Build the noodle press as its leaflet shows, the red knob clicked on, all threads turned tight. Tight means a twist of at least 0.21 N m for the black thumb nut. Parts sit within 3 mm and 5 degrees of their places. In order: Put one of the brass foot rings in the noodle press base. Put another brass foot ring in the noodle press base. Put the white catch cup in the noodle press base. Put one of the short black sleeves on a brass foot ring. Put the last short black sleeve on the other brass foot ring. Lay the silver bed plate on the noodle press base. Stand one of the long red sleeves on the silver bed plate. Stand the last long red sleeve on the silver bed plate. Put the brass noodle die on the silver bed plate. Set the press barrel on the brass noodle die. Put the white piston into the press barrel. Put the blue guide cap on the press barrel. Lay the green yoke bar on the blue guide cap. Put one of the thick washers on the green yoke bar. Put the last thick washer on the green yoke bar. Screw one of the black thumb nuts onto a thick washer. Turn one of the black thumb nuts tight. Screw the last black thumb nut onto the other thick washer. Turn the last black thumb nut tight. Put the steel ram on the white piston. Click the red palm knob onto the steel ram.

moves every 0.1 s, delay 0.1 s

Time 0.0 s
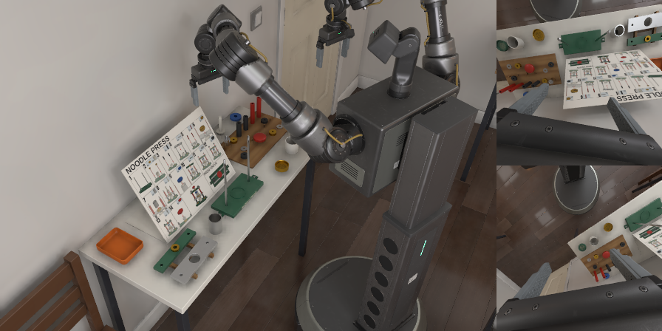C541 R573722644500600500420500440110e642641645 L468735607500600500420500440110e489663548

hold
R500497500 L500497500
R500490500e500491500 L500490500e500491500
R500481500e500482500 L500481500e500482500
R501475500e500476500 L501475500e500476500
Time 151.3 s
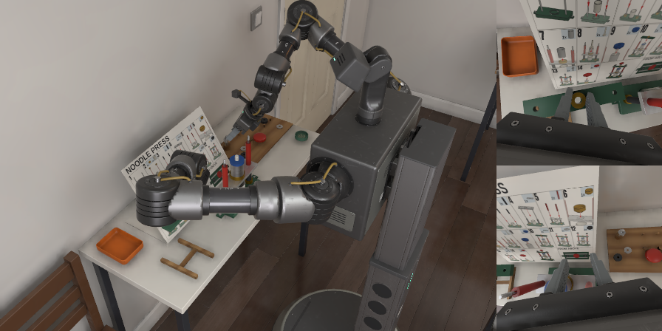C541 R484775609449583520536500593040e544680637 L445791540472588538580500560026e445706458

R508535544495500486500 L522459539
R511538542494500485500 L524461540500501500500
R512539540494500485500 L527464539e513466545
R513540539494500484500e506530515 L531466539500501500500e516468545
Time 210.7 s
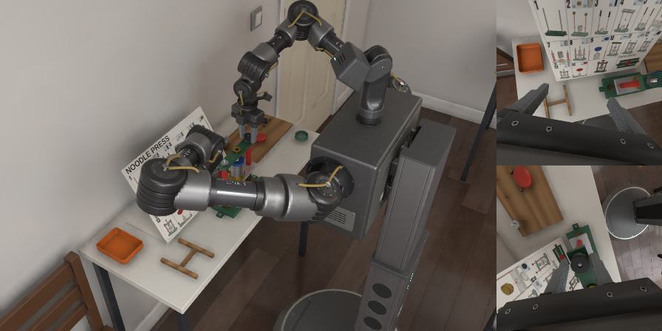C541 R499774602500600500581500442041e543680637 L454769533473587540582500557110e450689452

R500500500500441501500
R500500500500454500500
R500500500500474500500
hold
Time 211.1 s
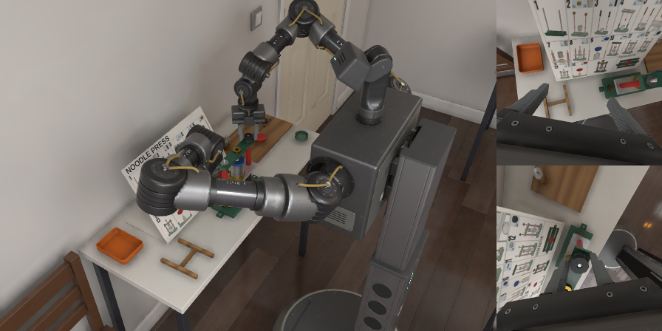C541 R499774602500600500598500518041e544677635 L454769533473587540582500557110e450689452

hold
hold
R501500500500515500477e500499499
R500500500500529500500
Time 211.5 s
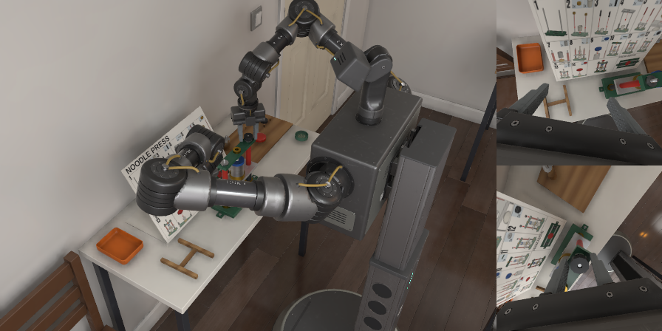C541 R499774602500600500598500521041e544677635 L454769533473587540582500557110e450689452

R500500500500537500500
R500500500500538500500
R500500500500538500500
R499500500500536500500
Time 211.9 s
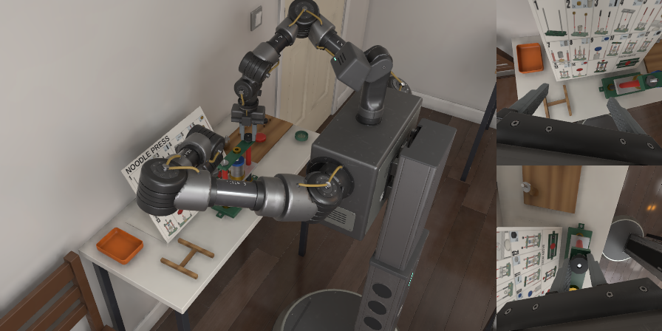C541 R499774602500600500596500471029e544679636 L454768533473587540582500557110e450689452

R499500500500529500500
R499500500500520500500e500500500
R499500500500515500500
R499500500500513500500
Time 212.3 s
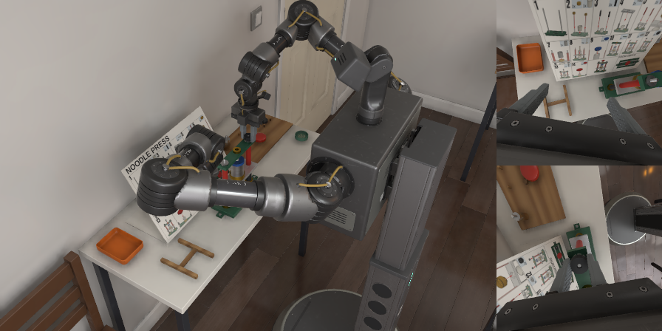C541 R499774602500600500581500442029e544680637 L454768533472587540582500557110e450689452

R499500500500513500500
R500500500500499500500
hold
hold
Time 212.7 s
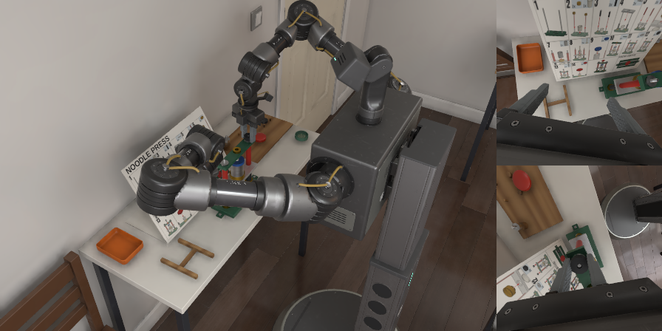C541 R499774602500600501574500433029e543680637 L454768533472587540582500557110e450689452

hold
hold
R499500500500507500500
R499500500500513500500
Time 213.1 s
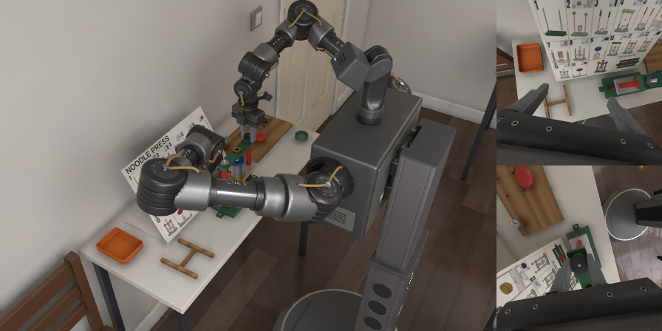C541 R499774602500600501577500436028e543680637 L454768533472587540582500557110e450689452

R499500500500512500500
hold
R499500500500504500500
hold
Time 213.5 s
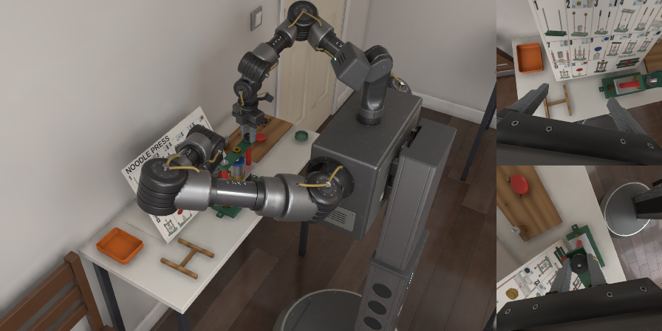C541 R499774602501600501570500428029e543681637 L454768533472587540582500557110e450689452

hold
R499500500500502500515
hold
hold
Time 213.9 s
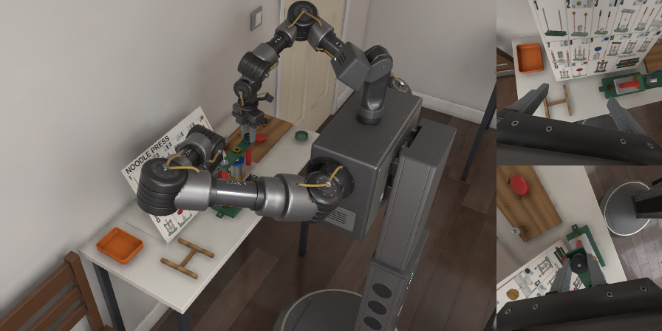C541 R499774602501600501569500428029e543681637 L454768533472587540582500557110e450689452

R500500500
hold
hold
R501500500500488500500
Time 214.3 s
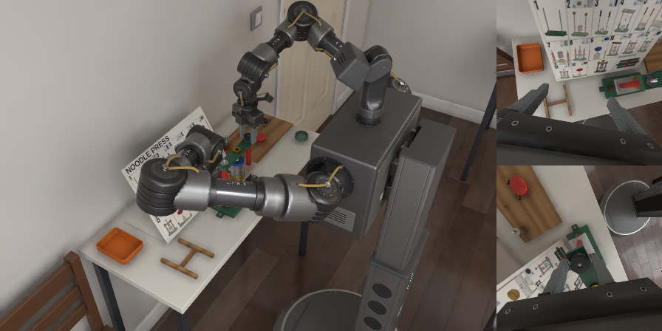C541 R499774602501600501568500427044e543681637 L454769533473587540582500557110e450689452

R500500500500466500500e501493497
R500500500500448500500
R500500500500440501500
R500500500500438500500e502490495
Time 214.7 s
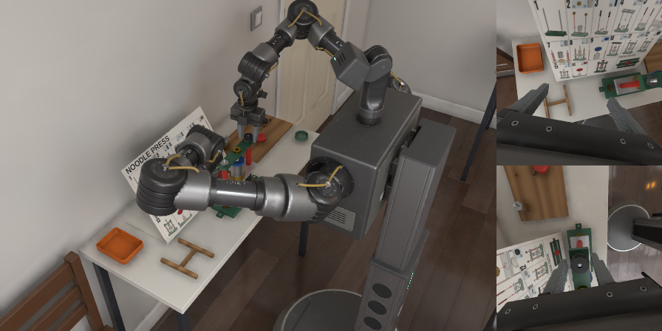C541 R499774602500600501594500467044e543679636 L454769533473587540582500557110e450689452

R500499500500438500500
R500499500500439500500
R500500500500439501500e502489494
R500500500500439501500
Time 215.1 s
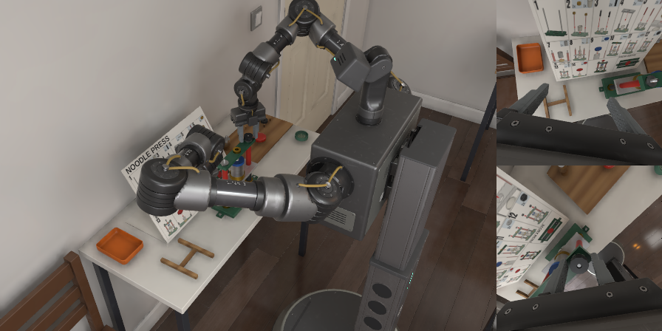C541 R499774602500600500587500548044e544675634 L454769533473587540582500557110e450689452

R500500500500439500500
R501495500500451500500
R500486500500473500500
R500481505500491500500
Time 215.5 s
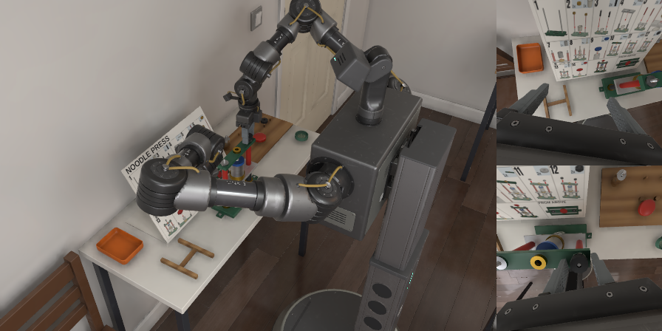C541 R499773602499600500533500594044e544672631 L454769533473587540582500557110e450689452

R499481513500496500500
R500488527500493500508e514490508
R500493543500488500500e517499518
R502500553500484500500e518510527
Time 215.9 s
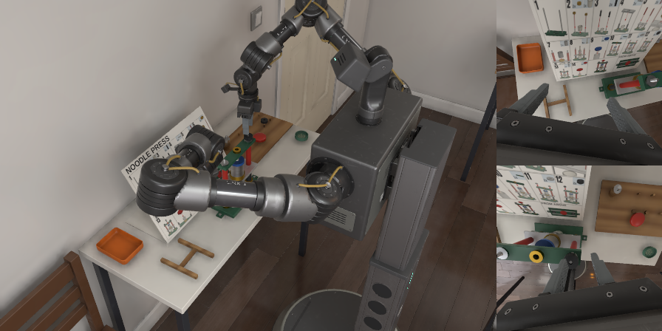C541 R499767609499600500523500597044e549667633 L454768532473587540582500557110e450689452

R505507556500482500500e519521534
R507513555500481500500e518526534
R509516551500480500500e516524529
R509518548501479500500e515524525
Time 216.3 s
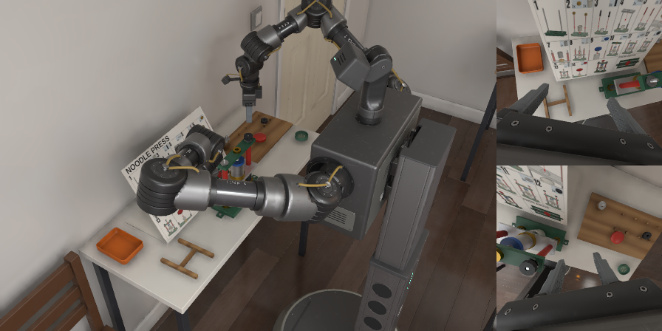C541 R501770630499600499499501600052e556674644 L454769533473587540582500557110e450689452

R510520544501479500500e514526523
R510521542501480500500e513526521
R510522541501480500500e512521517
R511523540500479500500e512522516
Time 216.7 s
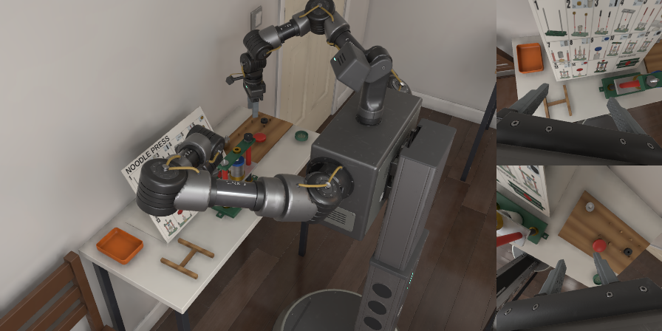C541 R505779650500600499468500595052e563686655 L454768533472587540582500557110e450689452

R511524538500479500500e512523515
R511525537500480500500e511525514
R512526537501480500500e510523512
R512528538501479500500e509526511
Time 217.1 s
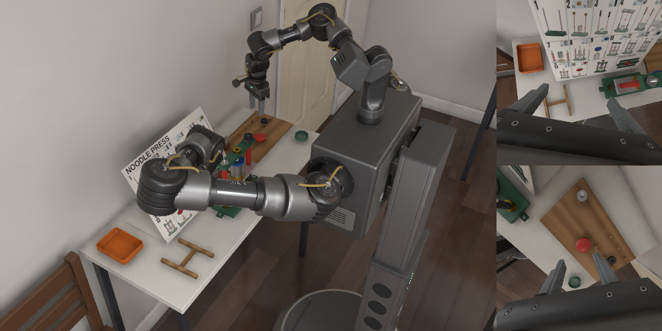C541 R509787663500600499446501584052e566693660 L454768533473587540582500557110e450689452

R512529539501479501500e507524509
R513530539500479500500e506528508
R513532540501480500500
R514534541501480500500
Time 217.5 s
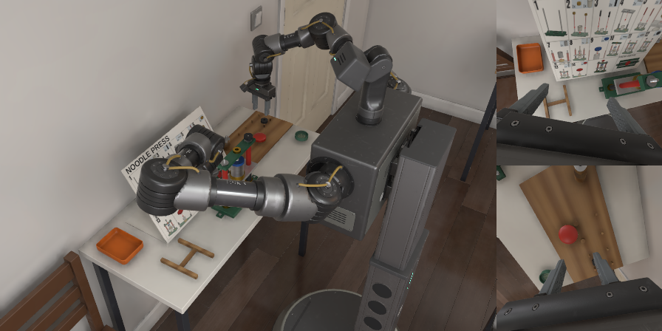C541 R514799678500600499424501565052e568703663 L454768533472587540582500557110e450689452

R513535542501481500500
R511531536501484500500
R508526527501489500500
R504516516500494501500
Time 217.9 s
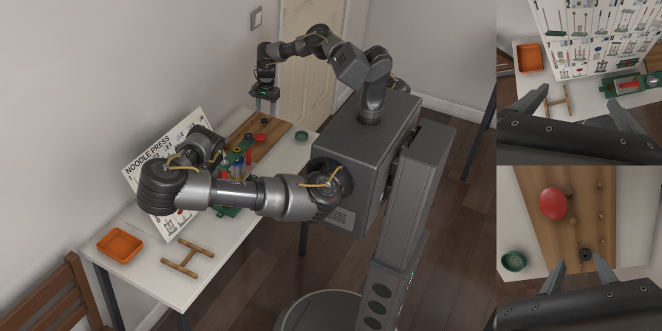C541 R519812693501600500411501546052e566713663 L454768533472587540582500557110e450689452

R502508508500497501500
hold
hold
hold
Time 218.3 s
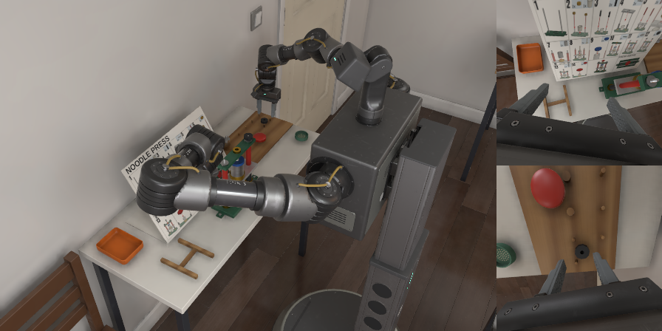C541 R520816697500600500409500542052e565717663 L454768533472587540582500557110e450689452

hold
R496507500
R494514500
R494520500500499499500
R497521501
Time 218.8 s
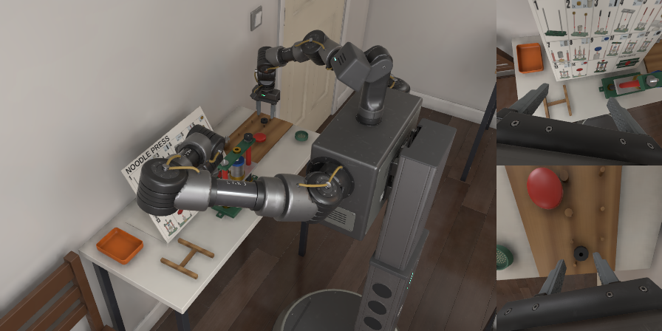C541 R519818696500600500409500542052e563719662 L454768533472587540582500557110e450689452

R499519500
R501514500
R500507500
hold
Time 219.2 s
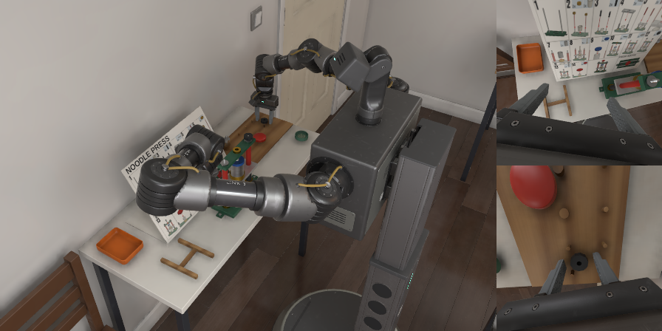C541 R518825697501600499409501541052e560725659 L454769533473587540582500557110e450689452

hold
R500500500500500500466
hold
hold
hold
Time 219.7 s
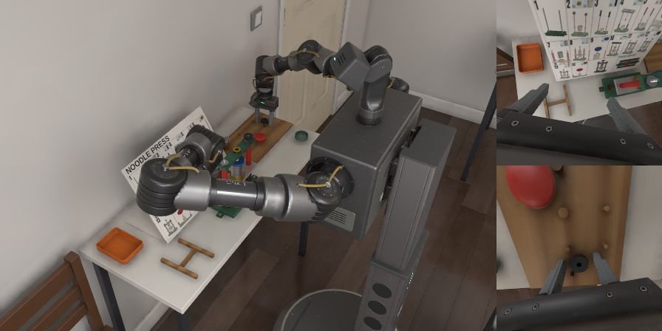C541 R518826697500600500409501541036e560726659 L454769533473587540582500557110e450689452

hold
hold
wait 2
R500491499
R499481498500499500500
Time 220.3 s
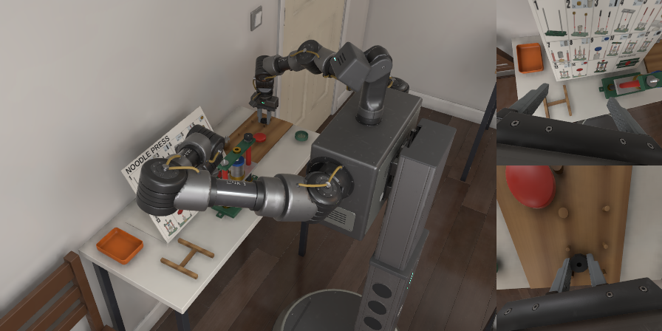C541 R518826697500600500409501541029e560726659 L454769533473587540582500557110e450689452

R494473490500496501500
R488470480500493500500
R482467470500491500500
R478464463500489500500
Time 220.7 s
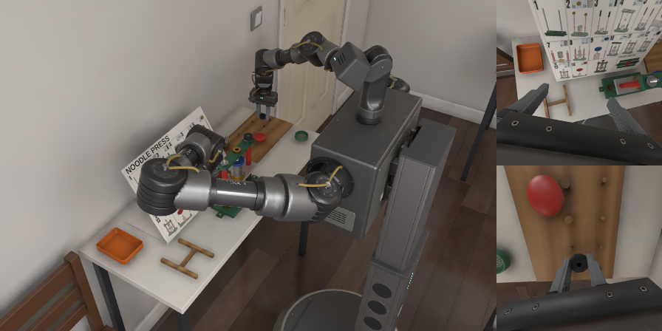C541 R515815692500600500406500535029e561715661 L454768533472587540582500557110e450689452

R477465458500488500500
R478466457500488499500
R478467456499489499500
R479468455499491500500
